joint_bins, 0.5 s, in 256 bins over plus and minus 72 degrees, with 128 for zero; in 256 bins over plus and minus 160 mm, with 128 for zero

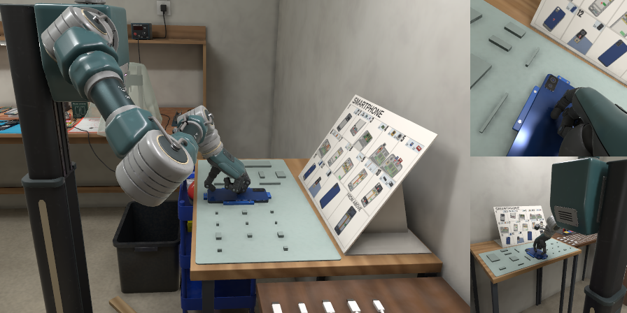R joints 42 45 -81 130 20 -81 89, 371 -40 869, -13 15 -98, 99 -3 -14, 37, tips 15 11 114, 15 81 114, 6 44 74, -10 40 66, -22 39 59. Torso joints 766. Base. Camera 308 -979 1306, 9 94 -33, 100 -8 2

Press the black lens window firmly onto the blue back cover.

138 119 131 116 136 127 124 104 128 128 128 129 124 126 128 128 128 128 128 128 128 128 128 129 128 128 128
